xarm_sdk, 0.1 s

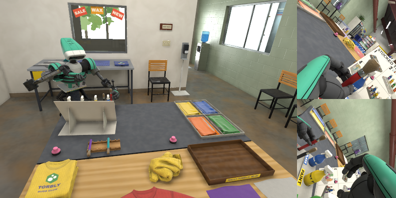R 560 -238 266, 61 -15 -78, 71 54 45, 35, tips 15 22 124, 24 72 125, 7 72 125, -10 40 66, -22 39 60. L 724 -37 127, 23 -97 -10, -97 -23 1, 11, tips 16 -35 124, 23 -61 125, 6 -62 126, -10 -43 56, -22 -42 51. Base. Camera 1903 -1057 806, -53 74 -41, 80 60 4
right.set_servo_cartesian([560.0, -238.2, 266.1, 149.7, 25.8, 112.7])
right.set_gripper_position(313)
right.move_thumb(15.2, 21.8, 123.9)
right.move_index(24.1, 72.5, 125.3)
right.move_middle(6.6, 71.9, 125.4)
right.move_ring(-10.0, 40.4, 65.7)
right.move_little(-21.7, 39.1, 59.7)
left.set_servo_cartesian([723.9, -36.7, 126.6, 174.5, -84.0, -71.1])
left.set_gripper_position(97)
left.move_thumb(15.8, -35.3, 124.1)
left.move_index(23.1, -60.8, 125.2)
left.move_middle(6.5, -61.7, 125.6)
left.move_ring(-9.8, -43.0, 55.5)
left.move_little(-21.8, -41.7, 51.0)
base.move(0.0, 0.0, 0.0)

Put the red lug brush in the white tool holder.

right.set_gripper_position(316)
right.move_thumb(15.4, 22.5, 124.0)
right.move_index(24.0, 72.6, 125.2)
right.move_middle(6.5, 72.0, 125.4)
right.move_ring(-10.1, 40.6, 65.7)
right.move_little(-21.0, 38.8, 59.2)
left.set_servo_cartesian([723.2, -36.6, 123.0, 174.1, -83.9, -70.8])
left.set_gripper_position(0)
left.move_thumb(17.0, -46.1, 120.9)
left.move_index(22.3, -54.1, 123.3)
left.move_middle(6.0, -57.3, 124.2)
left.move_ring(-9.9, -43.2, 55.1)
left.move_little(-21.5, -41.7, 51.1)
base.move(0.2, 0.2, 0.0)
